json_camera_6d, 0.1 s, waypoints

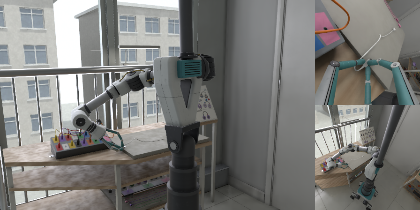R -204 236 1484, 65 56 51, 70 -19 -69, 10, tips 0 -14 199, 5 3 197, -11 8 200. Base. Camera 533, -1 -98 -18
{"arm": {"position": [-0.204, 0.236, 1.484], "rotation": [0.289, -0.807, 0.516, 0.702, -0.187, -0.687], "gripper": 0.010, "thumb": [0.000, -0.014, 0.199], "index": [0.005, 0.003, 0.197], "middle": [-0.011, 0.008, 0.200]}, "base": [0.000, 0.000, 0.000]}

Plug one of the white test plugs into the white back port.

{"arm": {"position": [-0.205, 0.241, 1.484], "rotation": [0.305, -0.893, 0.332, 0.698, -0.027, -0.716], "gripper": 0.012, "thumb": [0.000, -0.016, 0.199], "index": [0.007, 0.004, 0.197], "middle": [-0.011, 0.007, 0.200]}, "base": [0.000, 0.000, 0.000]}
